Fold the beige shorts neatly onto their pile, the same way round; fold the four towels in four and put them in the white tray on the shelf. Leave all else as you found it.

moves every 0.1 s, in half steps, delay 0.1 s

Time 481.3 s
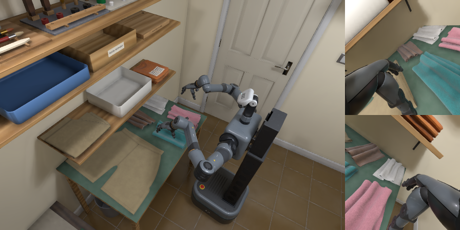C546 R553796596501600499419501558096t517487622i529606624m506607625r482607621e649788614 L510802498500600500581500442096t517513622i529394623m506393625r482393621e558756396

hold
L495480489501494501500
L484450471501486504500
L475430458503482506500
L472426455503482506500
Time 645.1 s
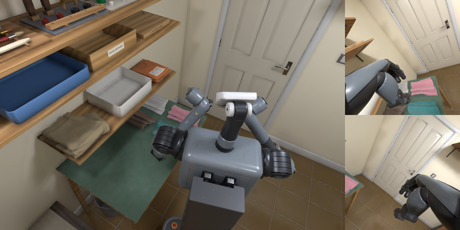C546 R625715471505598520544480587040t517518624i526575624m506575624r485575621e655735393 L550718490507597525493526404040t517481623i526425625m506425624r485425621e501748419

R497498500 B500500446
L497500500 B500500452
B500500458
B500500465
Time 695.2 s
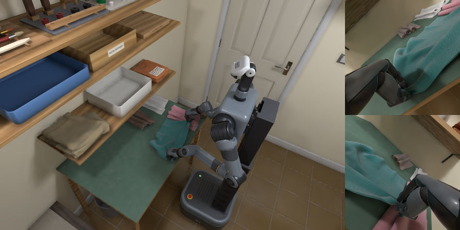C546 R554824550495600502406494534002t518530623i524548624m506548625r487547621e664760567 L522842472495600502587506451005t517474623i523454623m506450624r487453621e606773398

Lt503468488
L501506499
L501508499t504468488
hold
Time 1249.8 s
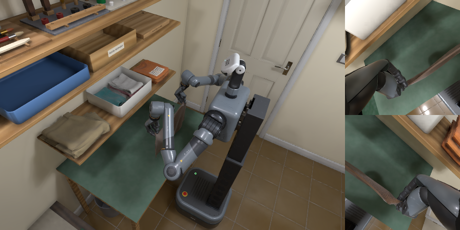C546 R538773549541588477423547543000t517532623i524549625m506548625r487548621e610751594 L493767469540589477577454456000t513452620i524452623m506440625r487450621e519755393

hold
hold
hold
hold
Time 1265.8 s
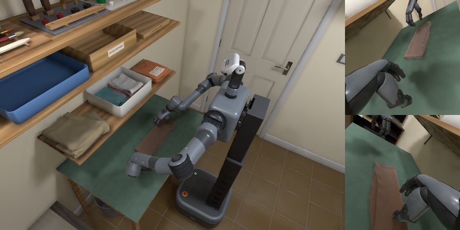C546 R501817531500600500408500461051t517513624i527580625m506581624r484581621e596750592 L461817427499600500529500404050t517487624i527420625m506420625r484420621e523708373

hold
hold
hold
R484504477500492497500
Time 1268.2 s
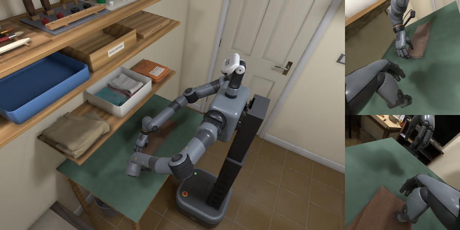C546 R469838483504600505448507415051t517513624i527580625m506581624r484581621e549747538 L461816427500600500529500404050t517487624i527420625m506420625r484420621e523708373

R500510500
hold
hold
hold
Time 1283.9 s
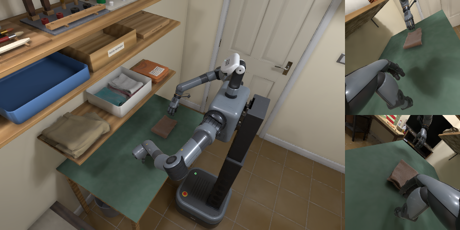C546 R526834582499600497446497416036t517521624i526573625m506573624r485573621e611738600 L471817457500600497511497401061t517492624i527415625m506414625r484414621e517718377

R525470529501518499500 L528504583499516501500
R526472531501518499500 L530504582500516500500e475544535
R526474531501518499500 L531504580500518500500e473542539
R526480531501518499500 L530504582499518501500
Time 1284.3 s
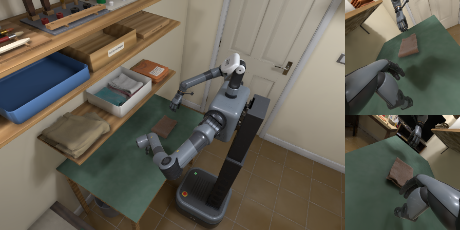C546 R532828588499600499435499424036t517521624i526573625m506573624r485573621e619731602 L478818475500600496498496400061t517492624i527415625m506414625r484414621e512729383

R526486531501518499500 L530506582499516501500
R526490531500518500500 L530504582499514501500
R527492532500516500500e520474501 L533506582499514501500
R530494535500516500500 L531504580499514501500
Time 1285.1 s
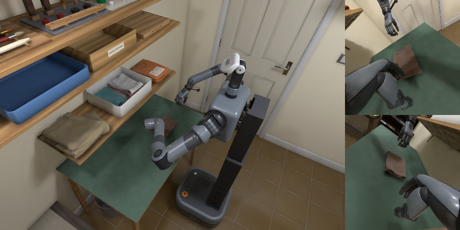C546 R543823602500600500418500443036t517521624i526573625m506573624r485573621e630721603 L490821510498600493475493403061t517492624i527415625m506414625r484414621e503747408

R518496522500516500500 L534506580499514501500
R512498513500516500500 L533508579499514501500
R507498507500514500500 L534510580500514500500
R504500504 L536510579499512501500
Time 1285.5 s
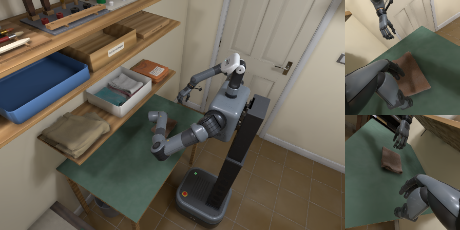C546 R547823607500600500411500454036t517521624i526573625m506573624r485573621e633718602 L497823528497600492464491407061t517492624i527415625m506414625r484414621e501752424

R501500501 L537510583499508501500
L538514585499508501500
L540516583499508501500
L537520578500510503500
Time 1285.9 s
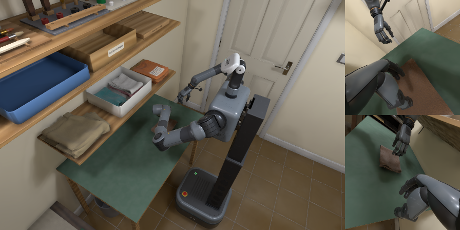C546 R548823608500600500410500457036t517521624i526573625m506573624r485573621e633717602 L505825545496599490457490410061t517492624i527415625m506414625r484414621e503755443

L536524573500510503500
L532536563
L528542550500504500500
L517530527
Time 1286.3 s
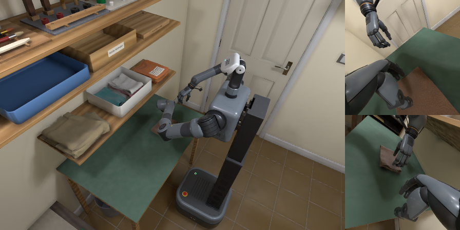C546 R548823608500600500410500457036t517521624i526573625m506573624r485573621e633717602 L513831561495599489452488413061t517492624i527415625m506414625r484414621e509756462

hold
L499500499501500501500
hold
hold
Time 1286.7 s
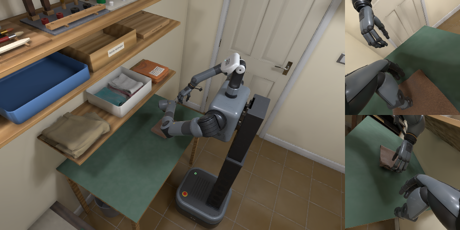C546 R548823608500600500410500457036t517521624i526573625m506573624r485573621e633717602 L515835565494599489451488414061t517492624i527415625m506414625r484414621e513756467

hold
L499510499
L499520499
L499524499
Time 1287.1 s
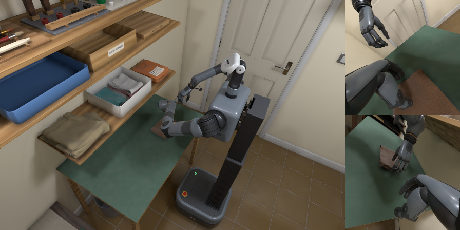C546 R548823608500600500410500457036t517521624i526573625m506573624r485573621e633717602 L515836565494599489451488414061t517492624i527415625m506414625r484414621e513757467

L499522499
L499514499
hold
hold
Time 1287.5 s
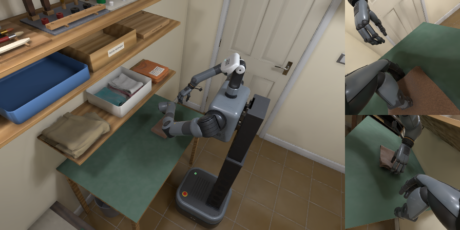C546 R548823608500600500410500457036t517521624i526573625m506573624r485573621e633717602 L515840565494599489451488414061t517491624i527415625m506414625r484414621e515758468

Lt500501500
L499502499
L499504499
L500506500
L500506500
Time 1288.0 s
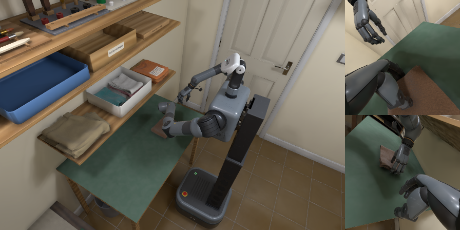C546 R548823608500600500410500457036t517521624i526573625m506573624r485573621e633717602 L514841564494599489451488414061t517492624i527415625m506414625r484414621e515758468

L499506499
hold
hold
L500504500
Lt499502499
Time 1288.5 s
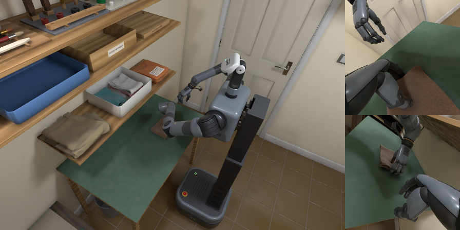C546 R548823608500600500410500457036t517521624i526573625m506573624r485573621e633717602 L514841564494599489451487414061t517492624i527415625m506414625r484414621e515758469

L500504497
hold
hold
L499504499t500496501i500502500m500503500r500503500
Lt500493501i500504500m500505500r500505500
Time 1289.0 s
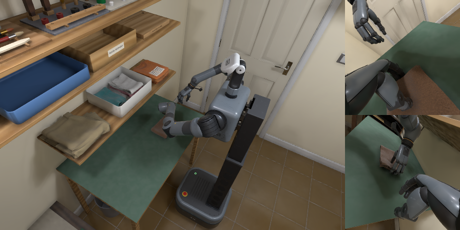C546 R548823608500600500410500457036t517521624i526573625m506573624r485573621e633717602 L514841564494599489451488414061t517492623i527415625m506414625r484414621e515758469

hold
Lt500495500i500504500m500505500r500505500
Li500505500m500505500r500505500
Lt500496500i500505500m500505500r500505500
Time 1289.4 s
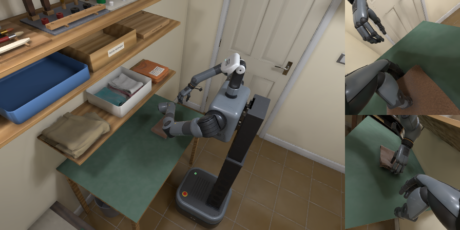C546 R548823608500600500410500457036t517521624i526573625m506573624r485573621e633717602 L514841564494599489451487414054t517490624i527418625m506420625r484420621e515758469

L501506501t500495500i500505500m500505500r500505500
Li500505500m500505500r500505500
L500504500t500499500i500505500m500505500r500505500
Li499506500m500505500r500505500
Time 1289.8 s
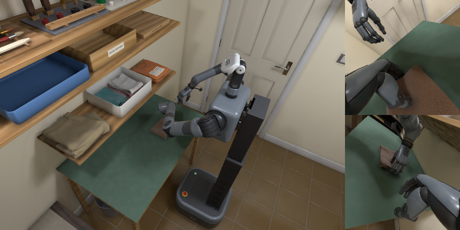C546 R548822608500600500410500457036t517521624i526573625m506573624r485573621e633717602 L514841564494599489451487414048t517490624i526424625m506426625r485426621e516758469

Li499506500m500505500r500505500
Li499506500m500505500r500505500
Li499506500m500505500r500505500
Li499506500m500505500r500505500
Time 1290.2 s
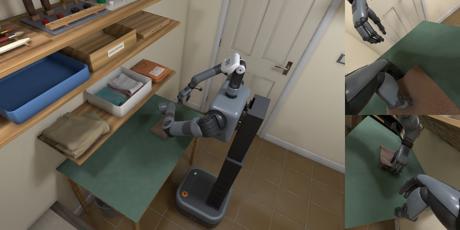C546 R548823608500600500410500457036t517521624i526573625m506573624r485573621e633717602 L514841564494599489451487414043t517491624i525431625m506432625r486432621e516758469

L500506500i499506500m500506500r500506500
Li499506500m500506500r501506500
Li499506500m500506500r501506500
Li499507500m500506500r501506500
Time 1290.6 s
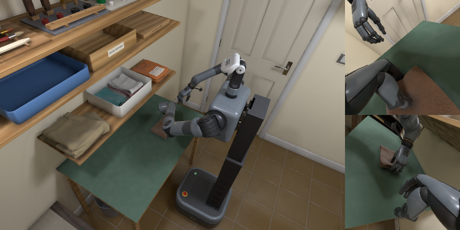C546 R548823608500600500410500457036t517521624i526573625m506573624r485573621e633717602 L514842565494599489451487414037t517492624i525438625m506439625r486438621e516758469

Li499507499m500506499r501506500
Li499507499m500506499r501506499
Li499507500m500506500r501506499
Lm500505500r501506500
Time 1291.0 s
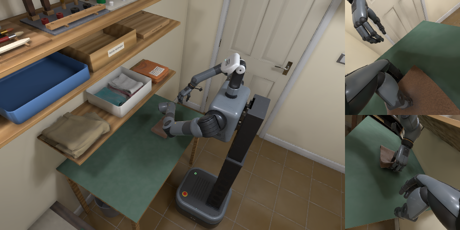C546 R548823608500600500410500457036t517521624i526573625m506573624r485573621e633717602 L514842565494599489451487414029t517491624i524446625m506446624r487445621e516758469

L500506497i500505499m500505500
Lt500491500i500502499m500501499r500505500
Lt501478498i499508497m500504498
L499504499t502465494i499514494m500507496
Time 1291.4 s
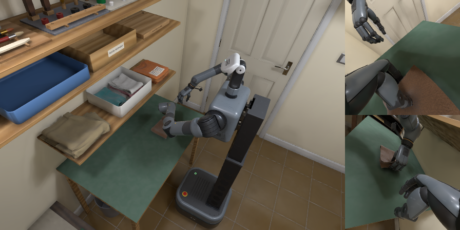C546 R548823608500600500410500457036t517521624i526573625m506573624r485573621e633717602 L514842564494599489451487414024t517490624i524451624m506450624r487451621e516758469

Lt503458489i498519491m500510495
L503506503t503462489m500510496
Lt504463488m500509497
Lt504462488
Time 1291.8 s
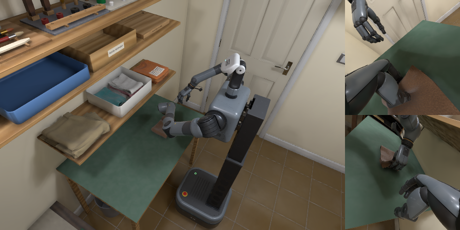C546 R548822607500600500410500457036t517521624i526573625m506573624r485573621e633717602 L514842564493599489451487414008t517480623i523457622m506456622r487453621e516758469

L503504503t504461487
Lt504461487i499515492
Lt504461487
hold
Lt504461486
hold
L503504503
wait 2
Lm500506496
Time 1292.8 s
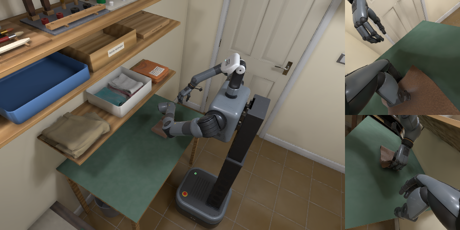C546 R548822607500600500410500457036t517521624i526573625m506573624r485573621e633717602 L514841564493599489451487414007t517479624i523456623m506456623r487453621e515758468

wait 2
L500490500503500497500
L500480497
L500476494504500499500
L499472493504500499500
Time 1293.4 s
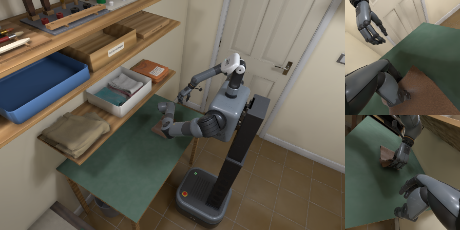C546 R548823608500600500410500457036t517521624i526573625m506573624r485573621e633717602 L514839564494599490451488414006t517478624i523455623m506456623r487453621e514758466

L495470491503500497500t504462486
L495470491503500497500
L497470491
L496472493501500499500
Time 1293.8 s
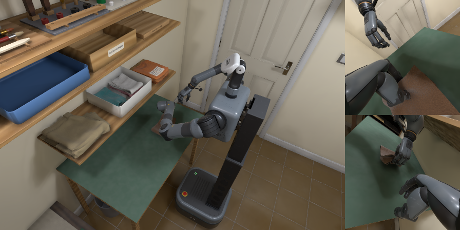C546 R548823608500600500410500457036t517521624i526573625m506573624r485573621e634717602 L513832562496600493451492413006t517478624i523455623m506455623r487453621e511757462

L499482496
hold
hold
hold
hold
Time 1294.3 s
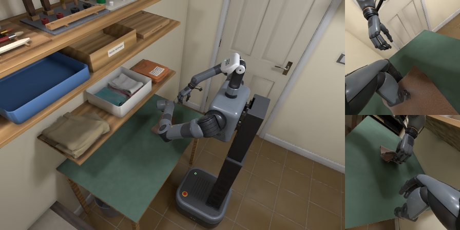C546 R548823608500600500410500457036t517521624i526573625m506573624r485573621e633717602 L513829561496600493451492413006t517478624i523455623m506455623r487453621e509757459

hold
L499482493501500499500
L496464484503498497500
L495456480504498499500
L495458480504498499500
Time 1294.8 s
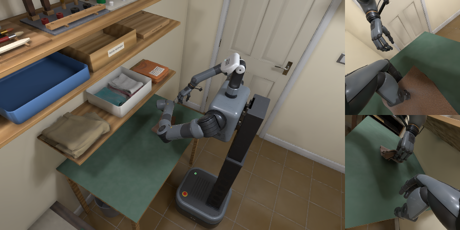C546 R548823608500600500410500457036t517521624i526573625m506573624r485573621e633717602 L513826560497600495452494413006t517478624i523455623m506455623r487453621e507756456

L495458480503498497500
L495458480503498497500
L495458480503498497500
L494460479503498497500
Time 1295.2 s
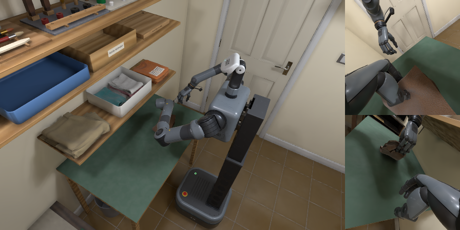C546 R548823608500600500410500457036t517521624i526573625m506573624r485573621e633717602 L511817556498600498453497412006t517477624i523454623m506455623r487453621e504755449

L494460479503496497500
L494460479504494496500
L492462477506492497500
L492462477506490497500
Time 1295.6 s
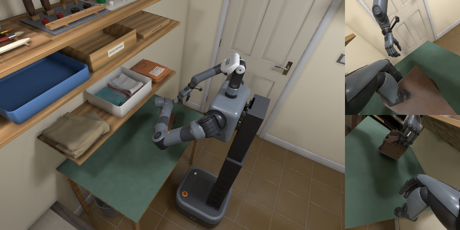C546 R548823608500600500410500457036t517521624i526573625m506573624r485573621e633717602 L510808551501600501456501410006t517477624i523454623m506455623r487453621e501754442

L491460476506490497500e490488463
L491460476506492497500
L491462476506492497500
L491464476506490497500
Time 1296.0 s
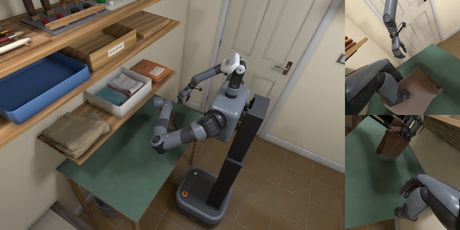C546 R548823608500600500410500457036t517521624i526573625m506573624r485573621e633717602 L508799546502600506462506408006t516477623i523454623m506454624r487453621e500752433

L490462474506490497500
L488462473506490497500
L488464473504490496500
L491466476503492497500
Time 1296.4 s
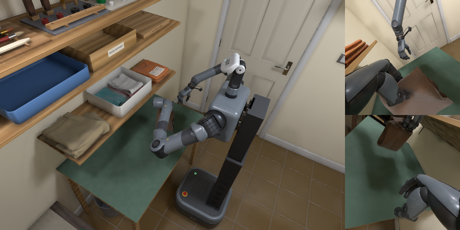C546 R548823608500600500410500457036t517521624i526573625m506573624r485573621e633717602 L506791541503599511469511405006t516477623i523454623m506454624r487453621e500750425

L495480486501496499500
L497492494
hold
L500500500500500500500
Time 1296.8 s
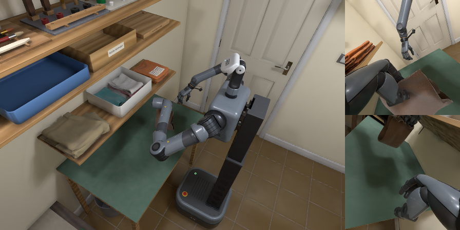C546 R548823608500600500410500457036t517521624i526573625m506573624r485573621e633717602 L505786537504599513473513405006t515476623i523454623m506454624r487453621e500749420

hold
hold
hold
hold
